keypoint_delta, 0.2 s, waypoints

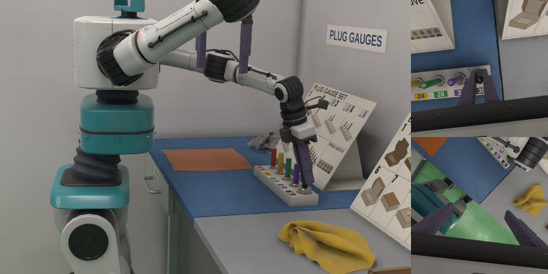R 46 153 1433, 0 100 0, 75 0 -66, 128. L 298 460 1500, 28 96 9, 29 0 -96, 15. Base. Camera 1350, 1 23 97, 100 -3 0

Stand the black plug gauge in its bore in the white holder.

R500500500 L500508499498500515507500486 B500500500
